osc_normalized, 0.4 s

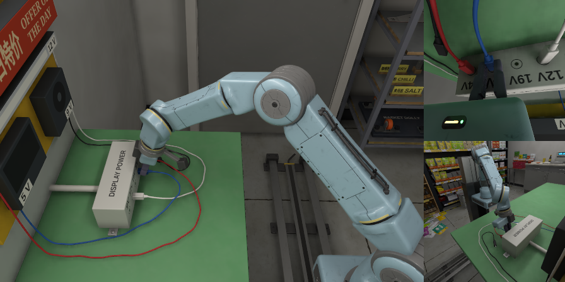R 639 -313 52, 32 0 -95, -1 100 0, 12. Camera 450 359 821, 0 -72 -70, -100 -2 1

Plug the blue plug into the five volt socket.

[-0.008, -0.004, 0.001, 0.000, -0.003, -0.006, 0.31]
